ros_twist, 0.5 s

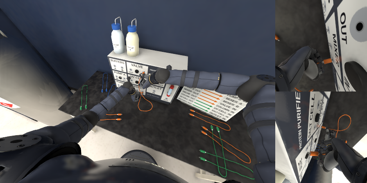R 592 91 323, 55 81 -17, -5 -17 -98, 0, tips 18 38 106, 24 51 108, 7 45 63, -10 43 56, -22 42 51. L 601 68 92, 33 -80 -51, 7 -51 85, 0, tips 16 -38 106, 19 -52 108, 7 -44 65, -10 -42 59, -21 -41 53. Base. Head 11 52. Camera 122 15 762, 61 12 -78, 19 -98 0

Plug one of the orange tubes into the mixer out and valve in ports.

right_twist: {linear: {x: 0.000, y: 0.000, z: 0.000}, angular: {x: 0.00, y: 0.00, z: 0.00}}
right_gripper: {position: 0.000}
right_thumb: {thumb_x: 0.000, thumb_y: 0.000, thumb_z: 0.000}
right_index: {index_x: 0.000, index_y: 0.000, index_z: 0.000}
right_middle: {middle_x: 0.000, middle_y: 0.000, middle_z: 0.000}
right_ring: {ring_x: 0.000, ring_y: 0.000, ring_z: 0.000}
right_little: {little_x: 0.000, little_y: 0.000, little_z: 0.000}
left_twist: {linear: {x: 0.002, y: 0.000, z: 0.000}, angular: {x: 0.00, y: 0.00, z: 0.00}}
left_gripper: {position: 0.000}
left_thumb: {thumb_x: 0.001, thumb_y: -0.005, thumb_z: -0.004}
left_index: {index_x: 0.001, index_y: 0.004, index_z: 0.000}
left_middle: {middle_x: 0.000, middle_y: 0.000, middle_z: 0.002}
left_ring: {ring_x: 0.000, ring_y: 0.000, ring_z: 0.000}
left_little: {little_x: 0.000, little_y: 0.000, little_z: 0.000}
cmd_vel: {linear: {x: 0.000, y: 0.000}, angular: {z: 0.000}}
head: {pan: 0.00, tilt: 0.00}
